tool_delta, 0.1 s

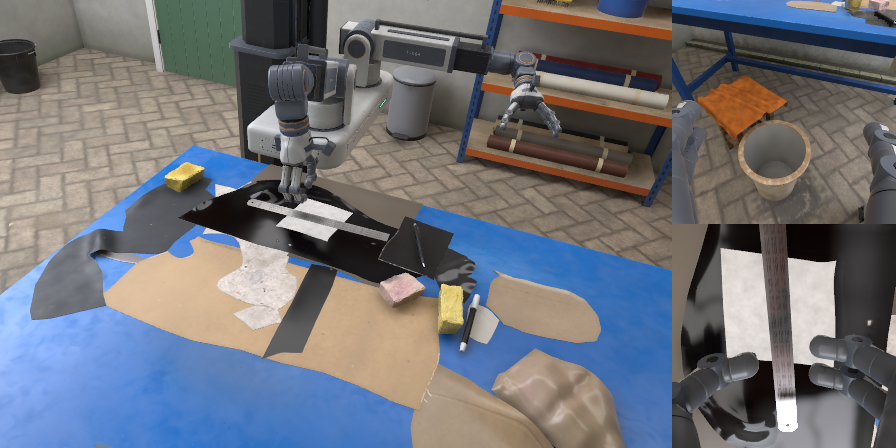R -33 625 903, 14 99 -5, -34 0 -94, 36, tips 0 -27 129, 12 26 131, -12 26 130. L 583 643 1305, -8 39 -92, -100 1 9, 126, tips 0 75 145, 12 -74 147, -12 -74 147. Camera 690, 3 61 79, 100 -6 0

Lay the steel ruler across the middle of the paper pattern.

R504499475501518497501t500500500i500500500m500500500 L500500500
